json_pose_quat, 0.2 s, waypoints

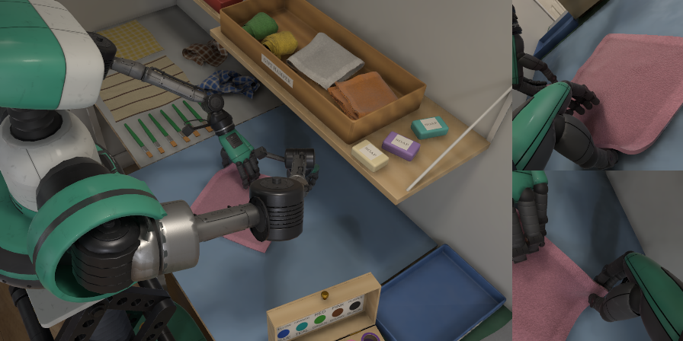R 562 2 37, -12 -7 -99, 77 62 -14, 0, tips 16 43 122, 20 57 125, 4 56 124, -13 53 121, -27 55 109. L 463 144 21, 0 -8 -100, -11 99 -8, 76, tips 15 -2 124, 21 -93 125, 4 -94 125, -12 -91 121, -27 -92 108. Base. Camera -26 -653 1092, 38 55 -75, 83 -56 1
{"right": {"position": [0.562, 0.002, 0.037], "rotation": [0.038, -0.430, -0.900, 0.059], "gripper": 0.000, "thumb": [0.016, 0.043, 0.122], "index": [0.020, 0.057, 0.125], "middle": [0.004, 0.056, 0.124], "ring": [-0.013, 0.053, 0.121], "little": [-0.027, 0.055, 0.109]}, "left": {"position": [0.463, 0.144, 0.021], "rotation": [0.001, 0.057, -0.998, 0.038], "gripper": 0.076, "thumb": [0.015, -0.002, 0.124], "index": [0.021, -0.093, 0.125], "middle": [0.004, -0.094, 0.125], "ring": [-0.012, -0.091, 0.121], "little": [-0.027, -0.092, 0.108]}, "base": [0.000, 0.000, 0.000]}

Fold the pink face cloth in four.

{"right": {"thumb": [0.017, 0.053, 0.118], "index": [0.020, 0.050, 0.122], "middle": [0.004, 0.054, 0.123]}, "left": {"position": [0.462, 0.147, 0.020], "gripper": 0.066, "thumb": [0.015, -0.008, 0.124], "index": [0.021, -0.088, 0.125], "middle": [0.004, -0.089, 0.125], "ring": [-0.012, -0.086, 0.121], "little": [-0.027, -0.088, 0.109]}}
